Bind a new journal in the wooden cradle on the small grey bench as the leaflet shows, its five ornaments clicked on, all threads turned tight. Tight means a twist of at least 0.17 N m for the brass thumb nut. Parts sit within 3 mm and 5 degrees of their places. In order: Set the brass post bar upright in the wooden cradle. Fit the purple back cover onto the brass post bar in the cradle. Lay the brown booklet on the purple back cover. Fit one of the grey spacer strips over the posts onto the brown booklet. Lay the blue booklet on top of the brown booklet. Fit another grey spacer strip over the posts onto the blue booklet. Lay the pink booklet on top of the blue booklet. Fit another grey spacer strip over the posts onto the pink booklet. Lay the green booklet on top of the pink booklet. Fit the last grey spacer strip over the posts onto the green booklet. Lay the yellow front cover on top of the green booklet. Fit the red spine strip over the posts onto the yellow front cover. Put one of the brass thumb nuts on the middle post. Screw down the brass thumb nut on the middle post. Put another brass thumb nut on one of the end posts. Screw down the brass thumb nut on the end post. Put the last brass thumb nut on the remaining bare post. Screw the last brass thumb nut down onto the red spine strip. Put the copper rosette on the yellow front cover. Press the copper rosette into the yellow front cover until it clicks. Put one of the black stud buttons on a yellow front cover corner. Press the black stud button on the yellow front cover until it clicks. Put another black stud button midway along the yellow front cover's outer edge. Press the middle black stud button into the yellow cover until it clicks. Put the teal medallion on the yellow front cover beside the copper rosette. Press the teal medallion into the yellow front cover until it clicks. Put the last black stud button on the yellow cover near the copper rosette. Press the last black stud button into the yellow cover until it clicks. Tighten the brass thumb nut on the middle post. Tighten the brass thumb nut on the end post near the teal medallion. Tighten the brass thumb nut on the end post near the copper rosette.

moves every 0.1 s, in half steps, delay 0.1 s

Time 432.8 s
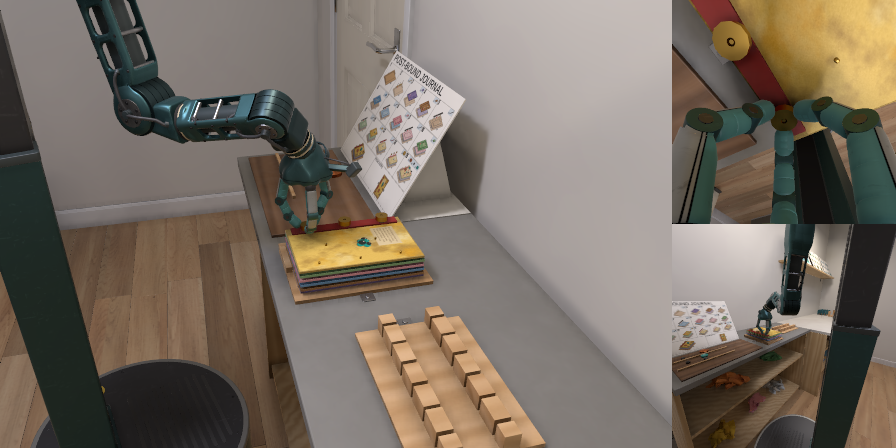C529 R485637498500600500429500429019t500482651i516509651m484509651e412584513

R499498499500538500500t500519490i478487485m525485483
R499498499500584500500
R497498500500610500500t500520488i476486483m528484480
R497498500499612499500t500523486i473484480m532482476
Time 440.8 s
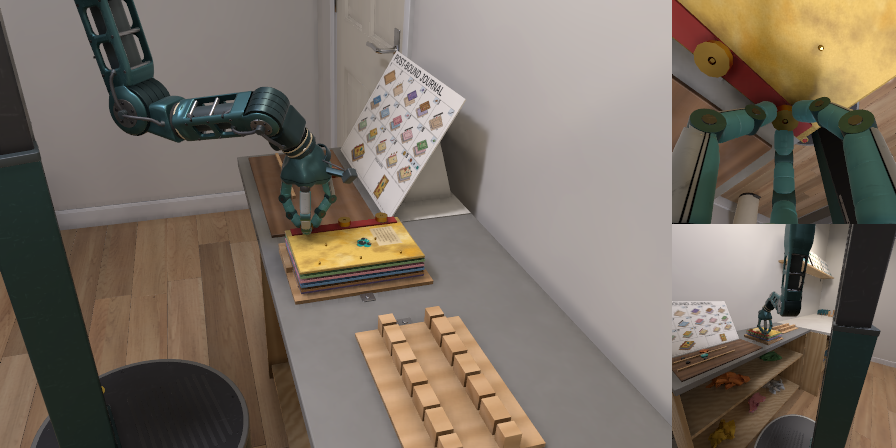C529 R485637498499600500409499459016t500484651i514508651m484509652e409585515

R497498500500592497500t500525484i469482474
R500498503498552496500t500527483i469483475
Rt500530482m534480472
hold
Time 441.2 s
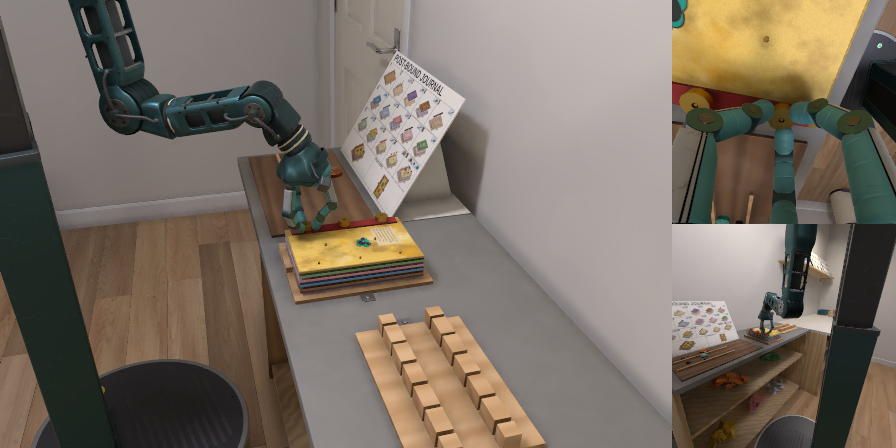C529 R484637498500600500400500509017t500481652i513508651m485508651e404586518

Rt500530481i467481473
Rt500517491i479488487m520488487
Rt500501500i497498499m502499499
Rt500498500i499500500m499500500
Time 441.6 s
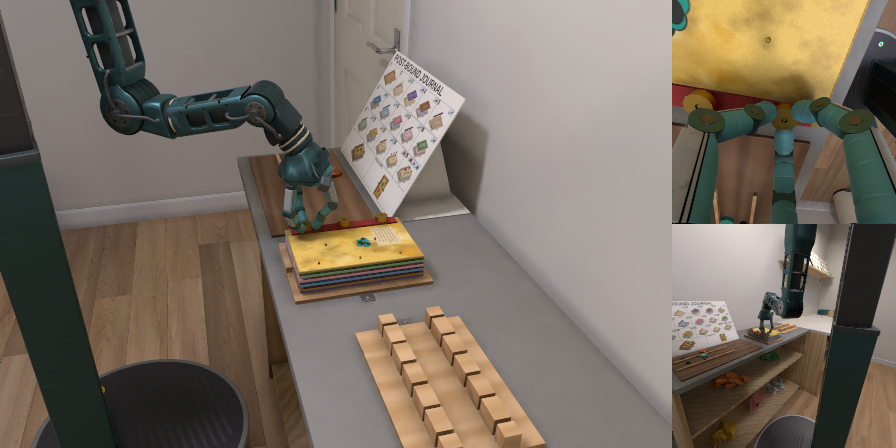C529 R485637498500600500401500510018t500483652i515509652m485509652e404586518

Rt500497500i500500499m499501500
R500500497t500497499i500500499m499500499
Rt500497500i501501500m499500500
Rt500495500i506503500m496502499
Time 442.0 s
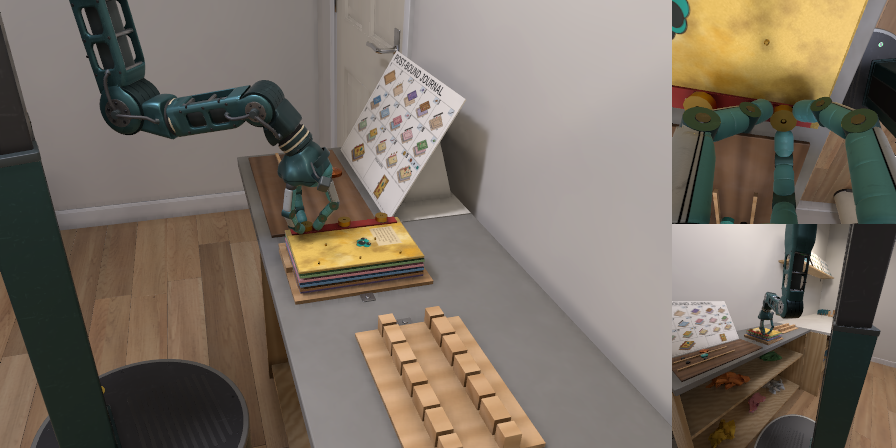C529 R485637498500600500401500511023t500479651i516509651m482511652e404586518

Rt500496501i506503501m496503500
Rm496503500
Rm498501501
hold
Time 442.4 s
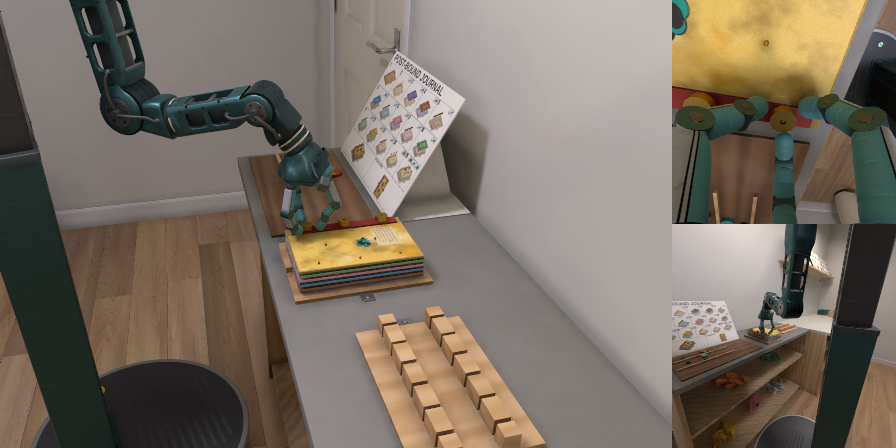C529 R485637498500600500401500511034t500475652i521512652m477513652e404586518

Ri501501500
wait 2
R500500500501458501500
R499500501501414501500t500501500m501499500
R501498499500388500500t500506500i495497500m506497500
R501500499500382500500t500510500i491495500m510494500
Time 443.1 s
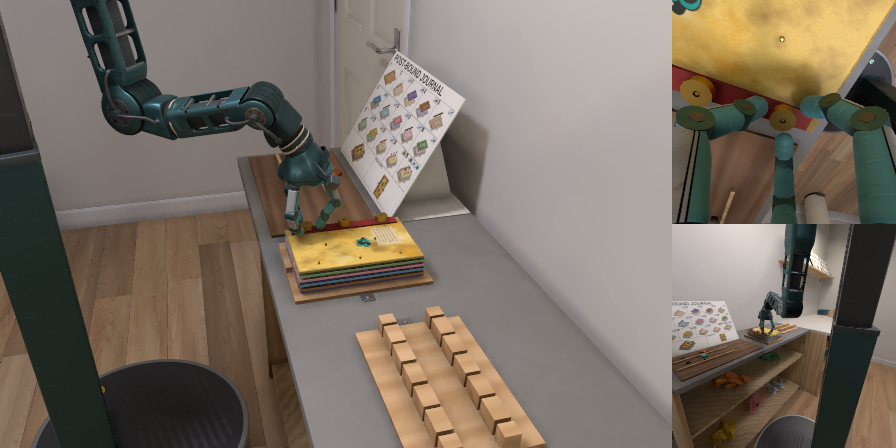C529 R484637498499600500402499482035t500475652i522513652m478513653e406586517

R504500498501412499500t500505498i493496497m508496497
R501500499501458499500t500514493i482489490m519489489
Rt500523485i473484479m529483477
R501498499500502500500t500526484i469482476m533481473
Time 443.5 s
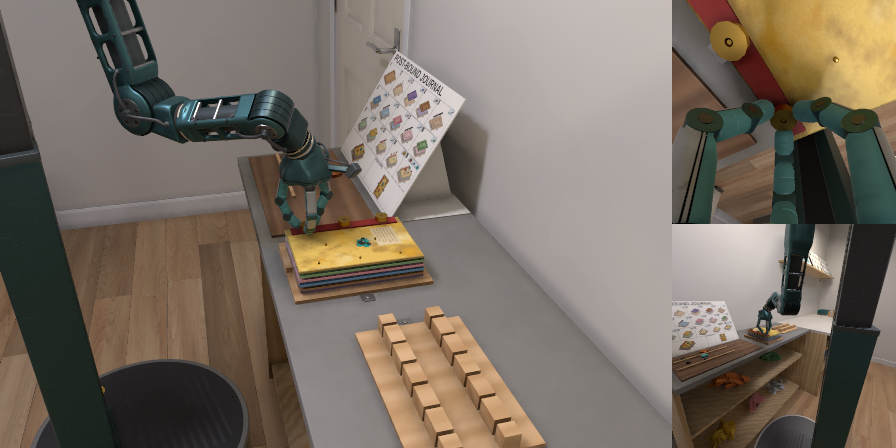C529 R485637498499600500429500429020t500481651i515509651m484509652e412584513

R501498499500538500500t500520489i476486484m525485482
R500496497500584500500t500517491i479488486m523487485
R499496499500610500500t500519489i476486483m525485482
R497498500497614500500t500522487i472484479m528484479
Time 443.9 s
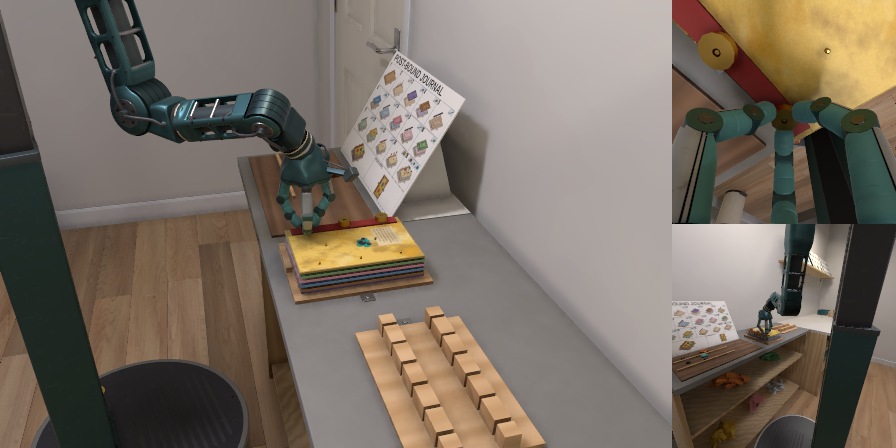C529 R485637498499600501413499451018t500483650i515508650m485509651e409585514

R499498501499592499500t500525485i470483476m534481473
R501498501498550496500t500526484i472484478m533481473
R503506500499516499500m530483476
Ri473484478
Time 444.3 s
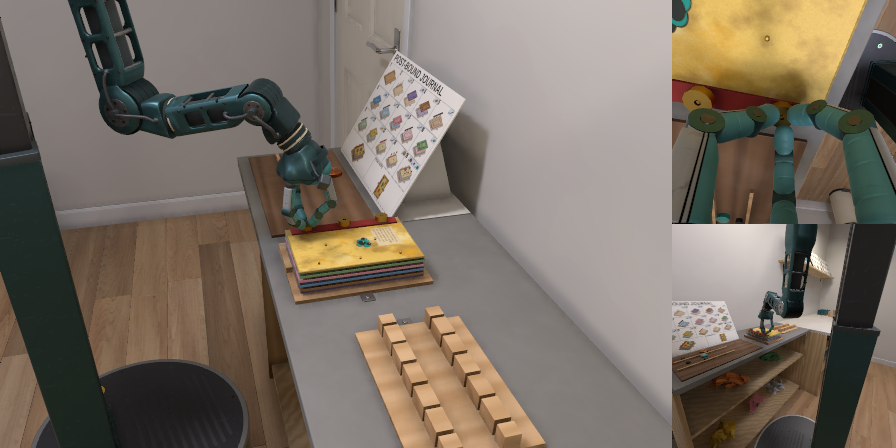C529 R484636498500600501400500509011t500486649i511506648m488507650e404586518

hold
R503502500500500500500
hold
hold
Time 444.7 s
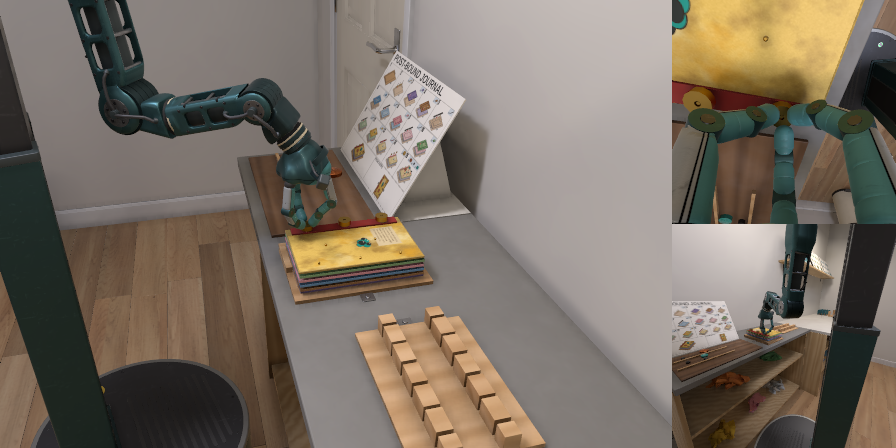C529 R484636498500600500400500509011t500486649i511506648m488507650e404586518

hold
R500500500500500500500
hold
hold
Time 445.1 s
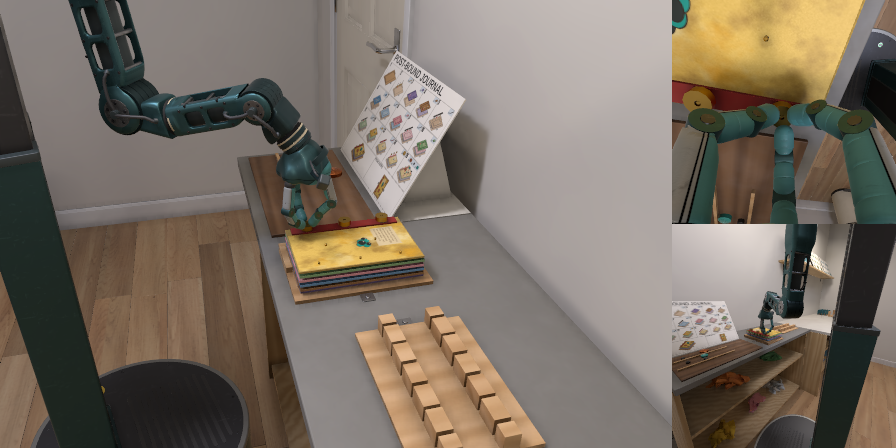C529 R484636498500600501400500509011t500486649i511506649m488507650e404586518

hold
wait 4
R503502500500502500500
R504506498t500517490i479488484m524486482
Rt500503498i494496496m508495495
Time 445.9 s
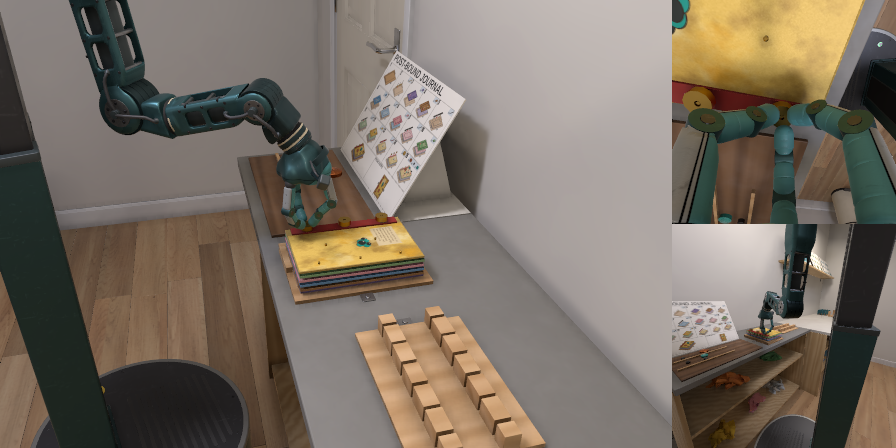C529 R484636498500600501400500509011t500486649i511506649m488507650e404586518

R504506498500502500500t500491503i508505503m493504502
Rt500488504i512507504m490506503
Rt500485505i514508505m488507504
Rt500488504i509505503m490506503
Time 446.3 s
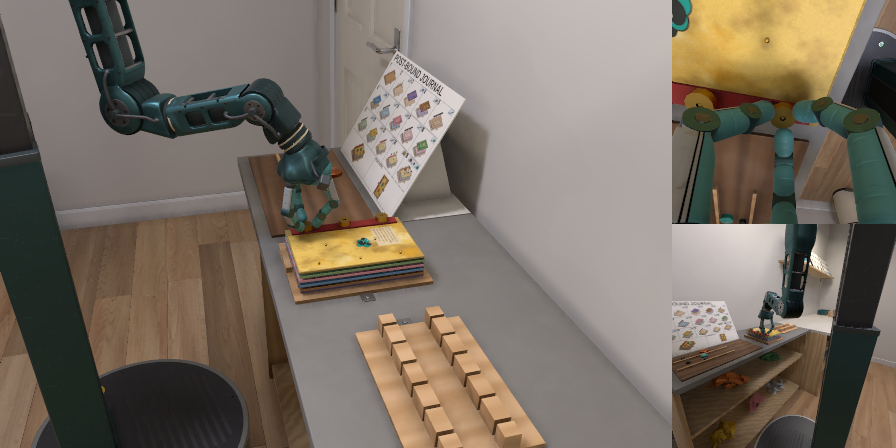C529 R485636498500600501400500510026t500478652i518511651m481511651e404586518

Rt500497501i502501501m497502501
R497494503t500499499i501501500m498501500
R498474511500494500500t500495499i506503500m495503500
R502452525499482501500m495503499
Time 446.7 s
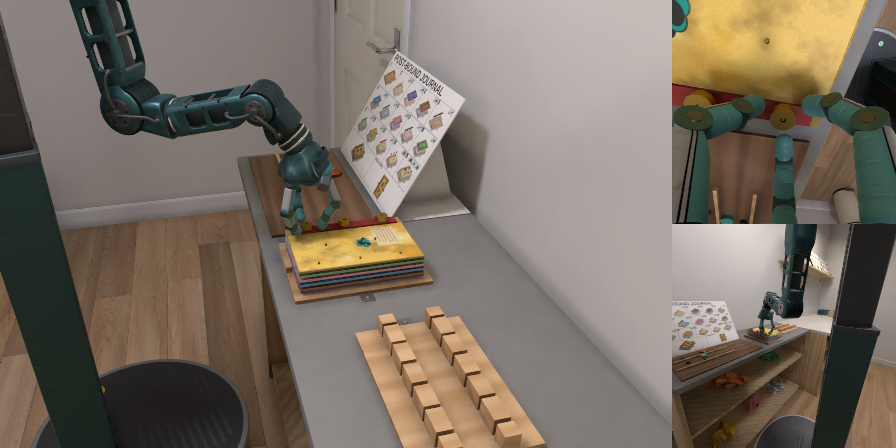C529 R484636498500600501400500510040t500471653i524514653m475514653e404586518

R509446556499460501500
R515452586500438503500
R519462608500422503500
R523468619502414504500
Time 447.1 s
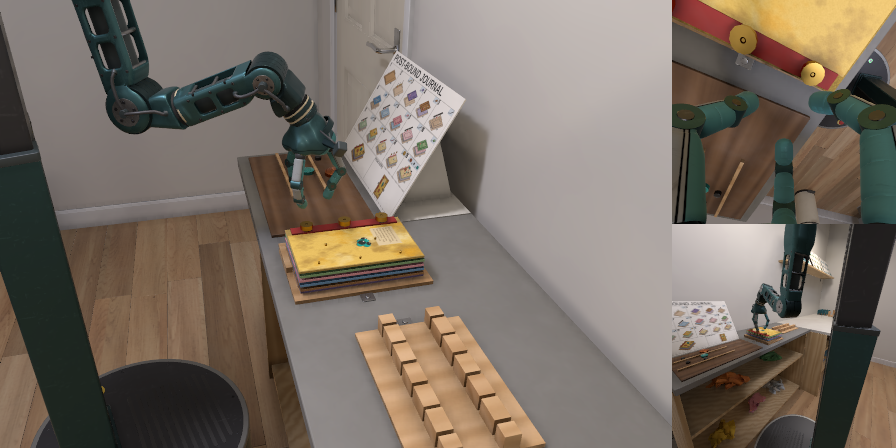C529 R486626511498600499403498477051t500466653i529517653m471517652e407586518

R523474628502408504500i500500499
R525478629502406504500
R523482630503406503500
R523484630504408501500
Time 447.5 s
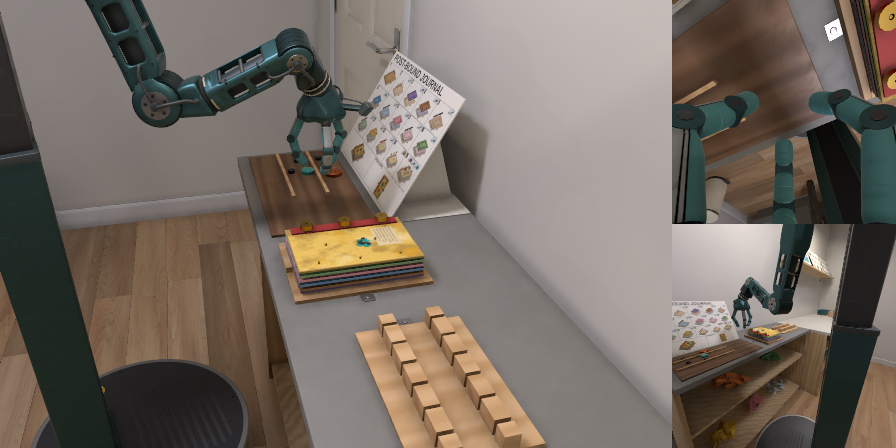C529 R491620537497600497437496423051t500466653i529517652m471517652e418583521

R521482631504406501500
R519480629504406501500
R516476629504406501500
R513474627504406498500
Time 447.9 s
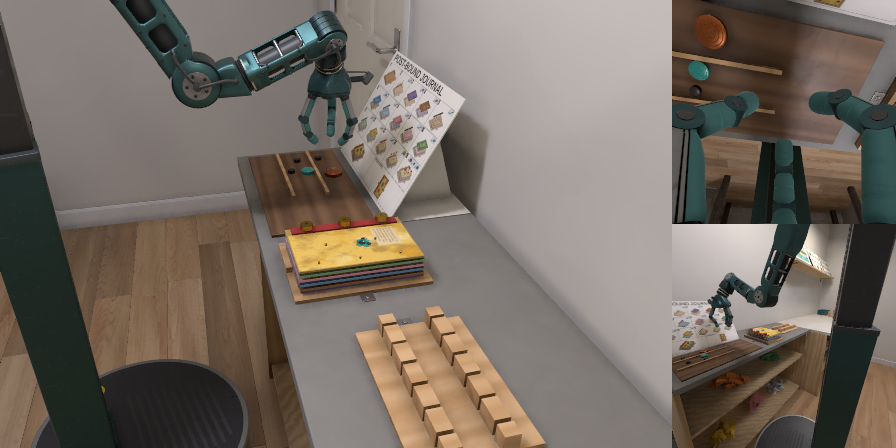C529 R495617564498600497499497400051t500466653i529517652m471517652e433577530

R510472624504406498500
R508472614506414500500
R504480573504444501500
R502492528503478500500
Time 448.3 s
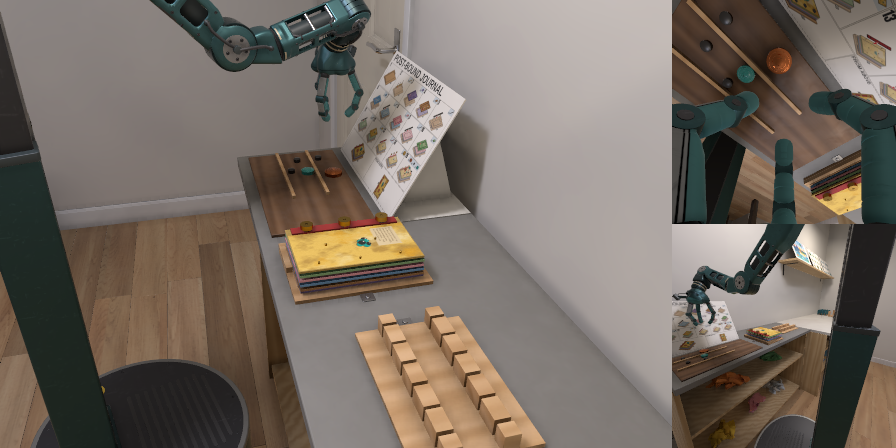C529 R498611589500600499560500420051t500466653i529517652m471517652e449561547

hold
hold
hold
hold
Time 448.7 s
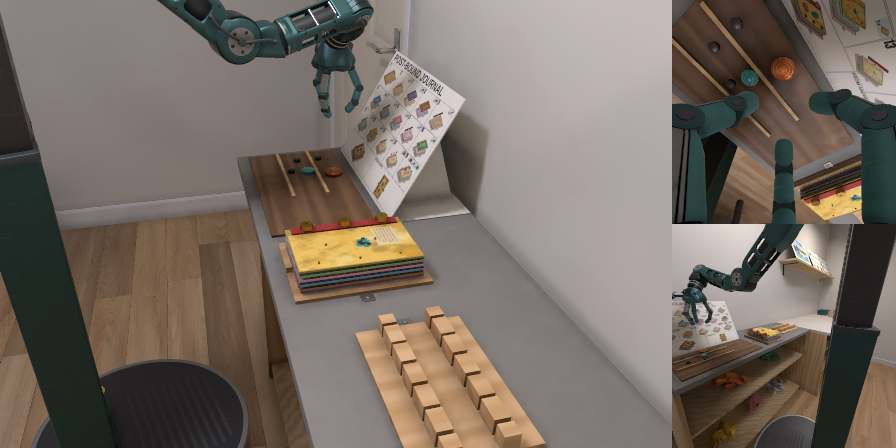C529 R497611589500600500562500421051t500466653i529517652m471517652e450561547

R503502500
hold
hold
hold
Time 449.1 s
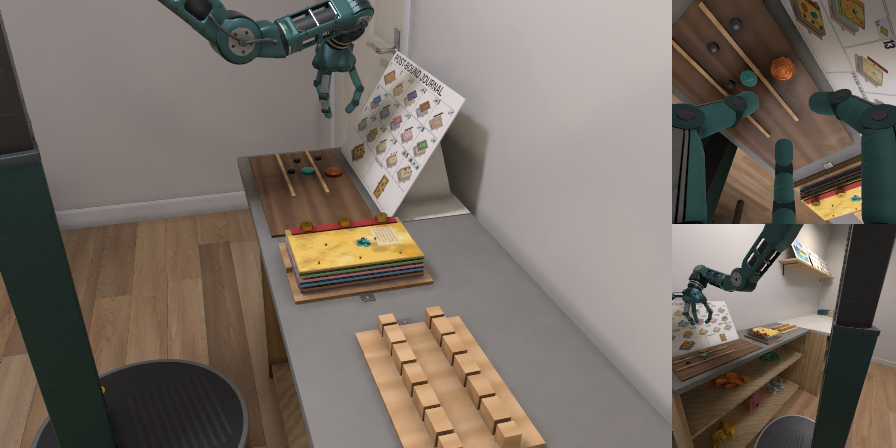C529 R498611589500600500561500421051t500466653i529517652m471517652e450561547

R500504500
R500514500e500514500
R500530500e500530500
R500544500e500542500
